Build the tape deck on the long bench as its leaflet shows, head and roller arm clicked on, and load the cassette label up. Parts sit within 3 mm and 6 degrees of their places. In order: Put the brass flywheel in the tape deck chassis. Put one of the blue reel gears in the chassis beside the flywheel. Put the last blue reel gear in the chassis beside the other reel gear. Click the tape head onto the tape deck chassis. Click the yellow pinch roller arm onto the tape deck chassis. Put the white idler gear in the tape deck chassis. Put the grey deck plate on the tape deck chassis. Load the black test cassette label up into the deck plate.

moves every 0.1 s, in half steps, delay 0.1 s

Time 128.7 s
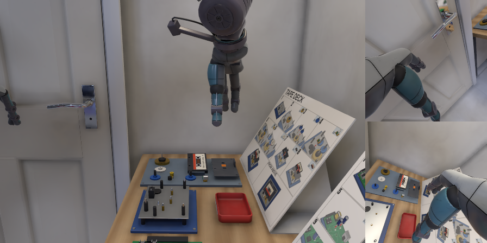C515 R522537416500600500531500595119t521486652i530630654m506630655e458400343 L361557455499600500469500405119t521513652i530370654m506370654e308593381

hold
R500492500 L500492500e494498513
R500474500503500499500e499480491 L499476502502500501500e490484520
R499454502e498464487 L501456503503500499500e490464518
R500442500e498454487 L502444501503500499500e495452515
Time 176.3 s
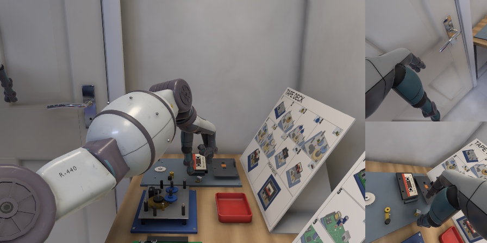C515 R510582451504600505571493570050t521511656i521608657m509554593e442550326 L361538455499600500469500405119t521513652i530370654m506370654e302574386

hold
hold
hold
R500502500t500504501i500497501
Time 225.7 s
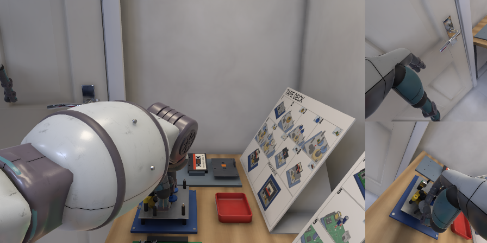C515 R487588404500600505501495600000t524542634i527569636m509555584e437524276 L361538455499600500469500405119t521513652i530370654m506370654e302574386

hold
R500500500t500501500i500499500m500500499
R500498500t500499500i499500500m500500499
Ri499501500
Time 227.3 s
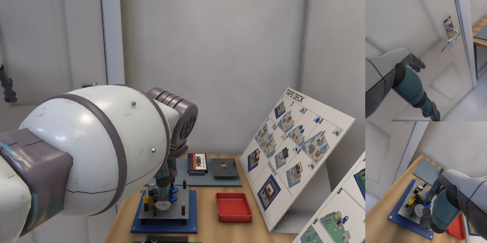C515 R487579404500600506501494600008t524538633i526578635m508554592e438520275 L361538455500600500469500405119t521513652i530370654m506370654e302574386

R499476502
R500488500
hold
hold
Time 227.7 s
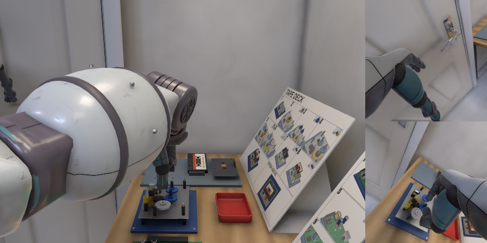C515 R487575404500600505501495600008t524538633i526578635m508554592e439520274 L361538455499600500469500405119t521513652i530370654m506370654e302574386

hold
Rt500499501i500502502m500500501
Rt501492509i498512512m500501514
Rt501475519i498530519m499512538
Rt502462518i502542515m498547556
Rt499462509i504535505m498571545
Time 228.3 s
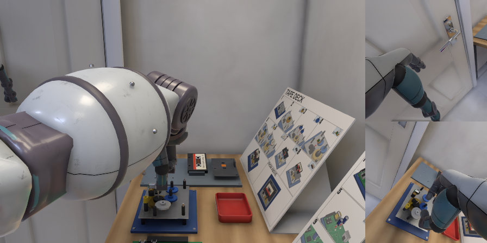C515 R486575404500600505501495600026t525528644i524593649m508555610e439520274 L361538455499600500469500405119t521513652i530370654m506370654e302574386

Rt497473500i503519499m499562521
Ri503507499m500532503
Rt498494498m500511499
Ri502501500
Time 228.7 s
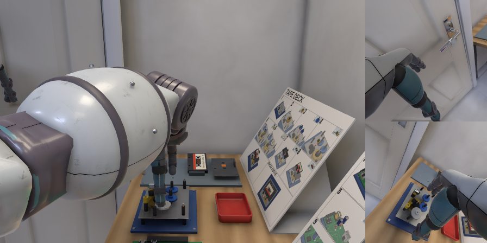C515 R487575404500600505501495600119t523489652i528629654m506627655e439520274 L361538455499600500469500405119t521513652i530370654m506370654e302574386

R503500503500502500500t499507501i501498501m500497500
R512500514500508500500t499511501i500495500m500492500
R522500530501518498500t500513501i500491500m500489500
R533500544501528498500t500512500i500491499m500489500
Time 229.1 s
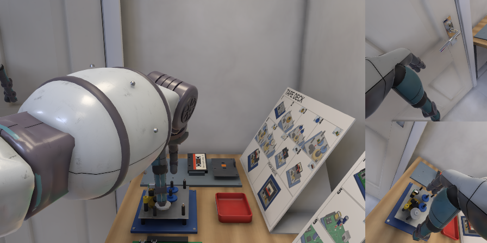C515 R488575405500600505504495600112t521493653i530625655m506626654e440520275 L361538455499600500469500405119t521513652i530370654m506370654e302574386

R537500549503532499500t500511500m500490500
R540500554503534499500t500511500i500495499m500490500
R540502554501536498500t500511500i500493500m500489500
R542500555501536498500t500511500i500490500m500489500
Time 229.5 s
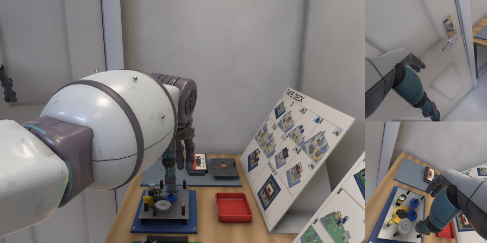C515 R495575416501600506526494596086t521508653i530615654m506612654e444524283 L361538455499600500469500405119t521513652i530370654m506370654e302574386

R542500555501536498500t500511500i500489500m500489500
R539500556501536498500t500510500i500489500m500489500
R539500556501536496500t500509500i500489500m500489500
R540500554501536496500t500508500i500489500m500489500
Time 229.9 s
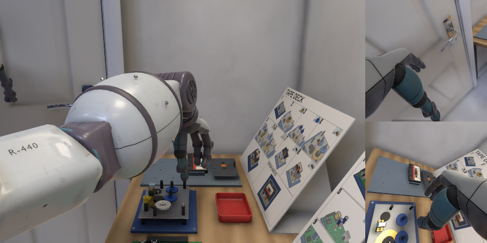C515 R504575427502600505551494586059t521521653i530602654m506598654e447531296 L361538455499600500469500405119t521513652i530370654m506370654e302574386

R540502554501536498500t500508500i500489500m500490500
R539502556501536498500i500489500m500495500
R541502557501536496500t500501500i500496500m500496500
R541502557501536496500t500502500i500496500
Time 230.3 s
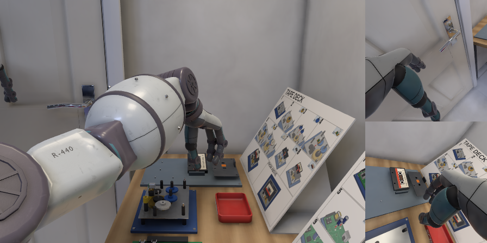C515 R514575441505600505574494567035t521531653i530587654m506586654e450540317 L361538455499600500469500405119t521513652i530370654m506370654e302574386

R540502554501536498500t500503500
R540500554501536498500t500498500i500501500
R539500556499536497500t500499500i500501500
R537502556499534497500t500500501i500499500
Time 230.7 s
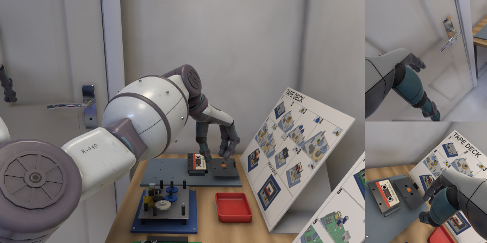C515 R522575451506600504588493547032t521532653i530585654m506584654e450544332 L361538455499600501469500405119t521513652i530370654m506370654e302574386

R533502548501534496500t500501500
R524504537501536496500t500501500
R520504531499534497500
R525504535499528497500
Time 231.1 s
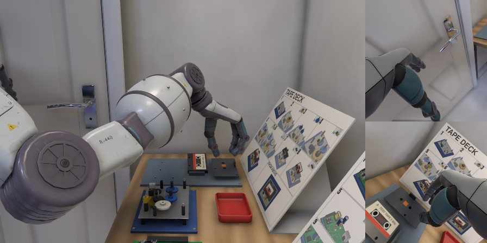C515 R530576461507600503597492523032t521532653i530584654m506584654e449546351 L361538455499600500469500405119t521513652i530370654m506370654e302574386

R531512543499522497500
R532522546499518497500
R527528542501514498500
R520526529501512498500
